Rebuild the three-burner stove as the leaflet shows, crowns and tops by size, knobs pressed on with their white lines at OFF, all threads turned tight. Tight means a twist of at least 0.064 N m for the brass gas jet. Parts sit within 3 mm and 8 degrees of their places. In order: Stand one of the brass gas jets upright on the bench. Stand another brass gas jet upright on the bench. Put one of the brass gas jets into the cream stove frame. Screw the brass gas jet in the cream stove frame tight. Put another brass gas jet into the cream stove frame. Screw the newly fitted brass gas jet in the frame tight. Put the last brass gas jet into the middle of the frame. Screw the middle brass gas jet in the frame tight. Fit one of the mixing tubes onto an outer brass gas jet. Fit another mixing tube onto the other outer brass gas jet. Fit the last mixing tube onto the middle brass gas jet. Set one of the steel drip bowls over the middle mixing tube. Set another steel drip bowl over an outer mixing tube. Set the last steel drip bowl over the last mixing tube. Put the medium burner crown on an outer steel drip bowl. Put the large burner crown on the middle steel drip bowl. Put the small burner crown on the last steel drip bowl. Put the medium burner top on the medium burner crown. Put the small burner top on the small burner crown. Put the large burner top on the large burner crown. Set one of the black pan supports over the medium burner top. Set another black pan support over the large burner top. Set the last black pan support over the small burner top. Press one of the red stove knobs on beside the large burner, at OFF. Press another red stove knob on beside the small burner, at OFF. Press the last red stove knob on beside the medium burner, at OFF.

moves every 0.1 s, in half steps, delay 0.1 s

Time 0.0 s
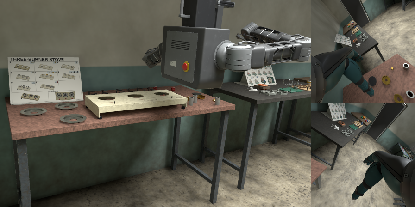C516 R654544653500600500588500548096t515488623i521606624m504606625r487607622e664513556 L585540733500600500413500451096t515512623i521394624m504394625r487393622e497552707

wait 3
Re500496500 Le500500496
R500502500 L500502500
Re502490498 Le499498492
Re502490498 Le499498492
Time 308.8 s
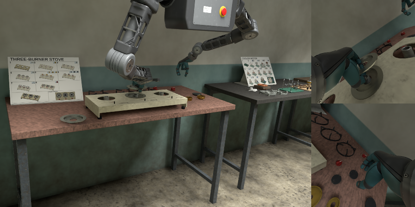C516 R555578734500600500426500568045t515517624i524576626m506577626r490540566e645494676 L482595654489588546529547417000t517465606i520453606m507455563r490457556e466536528

L604498544500536498500i504517483
L604498546500534500500
L600502543500534498500
L587510538500536500500e494500565
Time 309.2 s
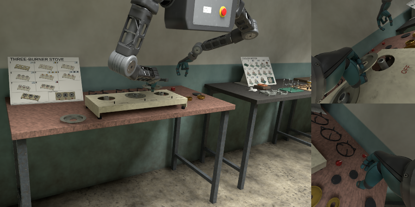C516 R555578734500600500426500568045t515517624i524576626m506577626r490540566e645494676 L503595664500588547509547412000t517465606i520453606m507455563r490457556e467539539

L560520527500536500500e480494557
L530526515500534500500e473488543
L508524503500524498500e475490527
L498514500500512498500i505518482e485492512
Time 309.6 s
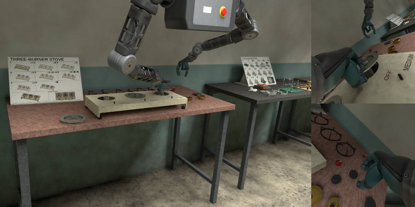C516 R555578734500600500426500568045t515517624i524576626m506577626r490540566e645494676 L514599669511588545488547412000t517465606i520453606m507455563r490457556e465538550

hold
hold
hold
hold
hold
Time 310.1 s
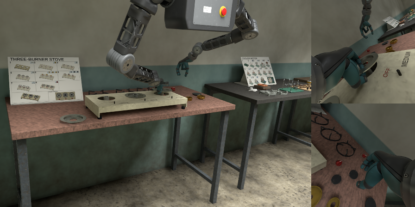C516 R555578734500600500426500568045t515517624i524576626m506577626r490540566e645494676 L514600669513588545486547413000t517465606i520453606m507455563r490457556e463537552

L496506504496500500500
L493514509490500501500
L495516511486500502500
L499514508486500502500t500491496i503514487
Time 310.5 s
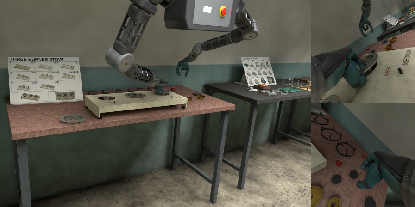C516 R555578734500600500426500568045t515517624i524576626m506577626r490540566e645494676 L513602670513590541486543411000t517465606i520453606m507455563r490457556e462536554

L500510502488500501500t500497499i501506496
L500504498490500501500t500501500i500499500
L500504496492500503500t500503500i499497501
L500504496492502501500t500505500i499496501
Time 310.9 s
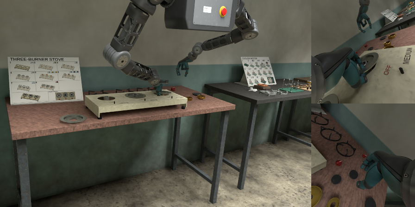C516 R555578734500600500426500568045t515517624i524576626m506577626r490540566e645494676 L513603670512593534485535408000t516466607i520452606m507455563r490457556e458534560

L500504496492500501500t499517500i497481500m500500502r500502504
L497506494494500501500t498519500i497477500m500501507r500501505
L499508492494500501500t499520499m500501505r500501505
L499510492492500501500t500513498i499493501m500500506r500501506
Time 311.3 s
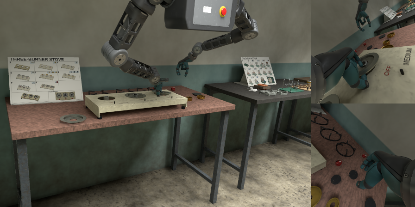C516 R555578735500600500426500568045t515517624i524576626m506577626r490540566e645494676 L513603670511595530485531406020t515479606i517432607m507456567r490458560e455531563

L497510492492500503500i500500501m500500505
L499510490492500503500r500501504
L498504486m500500503
L496496486498500500500
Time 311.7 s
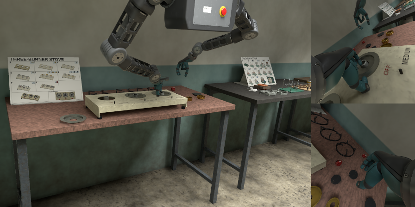C516 R555578734500600500426500568045t515517624i524576626m506577626r490540566e645494676 L513603668510597524484525404028t515485607i517429608m507456573r490459565e453529566

L498482486498500500500t501504497
L499468490498500500500t501501497
L499456494496500500500t502494499e471478507
L497454494494500501500t502491499
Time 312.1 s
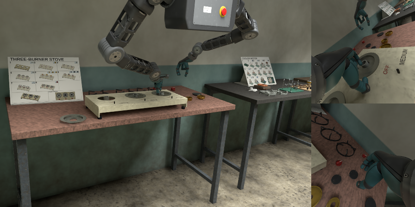C516 R555578734500600500426500568045t515517624i524576626m506577626r490540566e645494676 L513599666510597522484524404028t516485607i517429608m507456574r490459566e450528565

L498468496t501492499
Lt500495500
L502498500
hold
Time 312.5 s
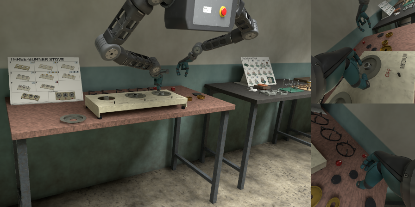C516 R555578734500600500426500568045t515517624i524576626m506577626r490540566e645494676 L512594665509598520484521404019t517477606i517429608m507456574r490459566e446525567

hold
hold
L482502482500492500500t499505500i499495500
L459502462500482500500
L436504439498470500500
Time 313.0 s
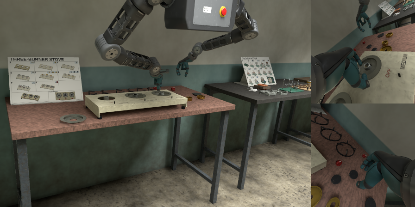C516 R555578734500600500426500568045t515517624i524576626m506577626r490540566e645494676 L512593665509598520486521403020t517477607i517429608m507456574r490459566e446525566

L425504430498464500500e484500413
L421504427498462500500
L417504425498462500500
L419504425496462500500
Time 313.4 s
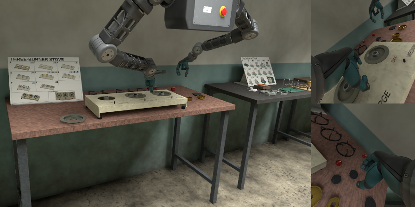C516 R555578734500600500426500568045t515517624i524576626m506577626r490540566e645494676 L495594650504598521511520403026t516481607i516424608m507456574r490459566e443525544

L419504425496462502500e487482425
L417504427498462502500e486476431
L417504425498462502500e486472435
L419504425496462500500
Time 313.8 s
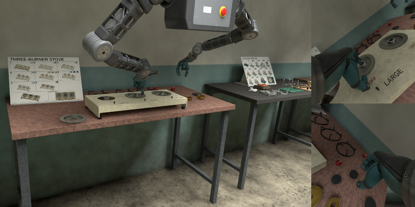C516 R555578734500600500426500568045t515517624i524576626m506577626r490540566e645494676 L481594636499598519533518407026t516481607i516424608m507456574r490459566e441522533

L419504425496462500500
L417506427496460500500
L417506425498460502500e488464453
L419504427498462500500
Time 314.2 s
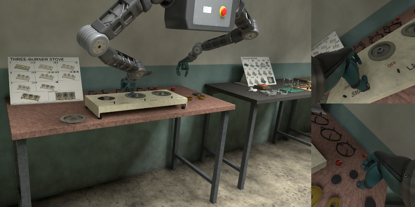C516 R555578734500600500426500568045t515517624i524576626m506577626r490540566e645494676 L464595621494599516556517419026t516481607i516424608m507456574r490459566e439515520

L419504425498462500500
L417504425496462500500
L419504425496462500500
L417504427496462498500
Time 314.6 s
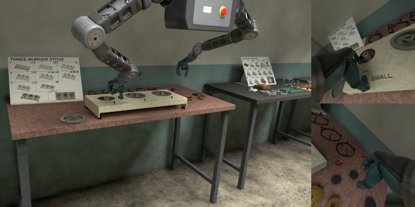C516 R555578734500600500426500568045t515517624i524576626m506577626r490540566e645494676 L448596606490599513576516436026t516481607i516424608m507456574r490459566e436507512

L417504427498462498500e483456478
L417504425498462498500
L417504425496462500500
L421510429496462500500
